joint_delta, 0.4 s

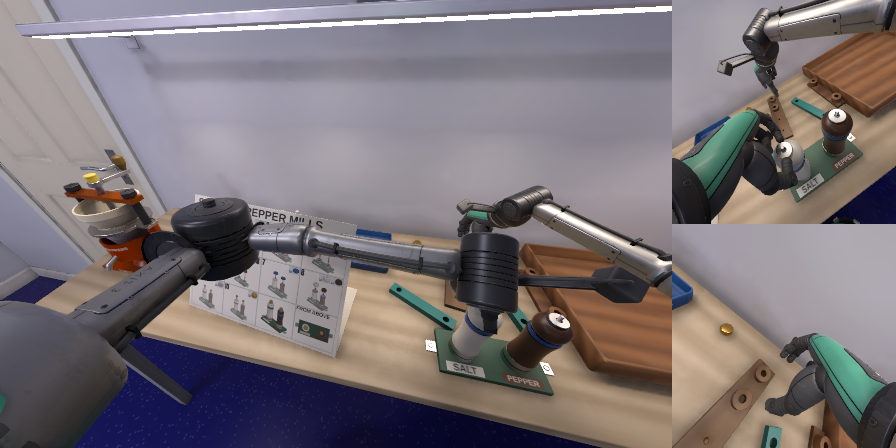R joints 76 39 -74 68 59 -55 28, 673 -237 72, -1 -1 -100, 100 9 -1, 68, tips 15 4 125, 23 87 125, 7 87 126, -10 40 66, -21 39 60. L joints 83 9 -86 109 43 -80 97, 389 -180 153, -6 -30 -95, -99 16 1, 15, tips 17 -26 107, 18 -66 108, 6 -45 63, -10 -43 56, -22 -42 51. Torso joints 290. Base. Camera 122 20 509, 77 19 -60, 22 -98 -2

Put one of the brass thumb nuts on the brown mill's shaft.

R524334464352469517540472t500514500i501487500m500487500r500500499l500500500 L523614544597569528395507t499505500i499494500m500502509r500502507l501501505 B500500500
